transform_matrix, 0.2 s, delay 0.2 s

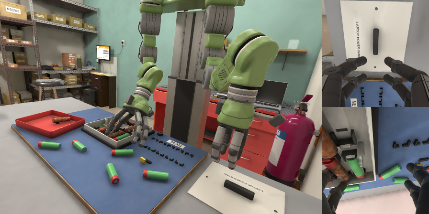R 536 109 50, 59 10 -80, 1 99 14, 126, tips 17 -80 142, 18 65 147, -18 65 146, -18 -65 147. L 471 422 89, 0 0 -100, 100 -2 0, 31, tips 19 24 147, 18 -24 147, -18 -24 146, -18 24 146. Base. Camera 878 490 314, -78 -55 -28, -60 80 9
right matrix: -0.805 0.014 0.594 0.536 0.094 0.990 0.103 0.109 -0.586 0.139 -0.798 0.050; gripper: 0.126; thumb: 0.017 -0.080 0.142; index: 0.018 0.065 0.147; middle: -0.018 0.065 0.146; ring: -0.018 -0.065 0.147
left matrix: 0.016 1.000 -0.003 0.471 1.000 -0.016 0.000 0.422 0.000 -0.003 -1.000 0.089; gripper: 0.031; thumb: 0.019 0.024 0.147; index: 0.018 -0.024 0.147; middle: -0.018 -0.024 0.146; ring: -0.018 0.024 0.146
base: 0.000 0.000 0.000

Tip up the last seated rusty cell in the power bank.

right matrix: -0.806 0.014 0.592 0.535 0.105 0.987 0.119 0.112 -0.583 0.158 -0.797 0.049; gripper: 0.111; thumb: 0.020 -0.046 0.149; middle: -0.018 0.066 0.147; ring: -0.018 -0.066 0.147
left matrix: 0.016 1.000 -0.003 0.471 1.000 -0.016 -0.002 0.423 -0.002 -0.003 -1.000 0.089; thumb: 0.019 0.023 0.146; middle: -0.018 -0.023 0.146; ring: -0.018 0.023 0.146
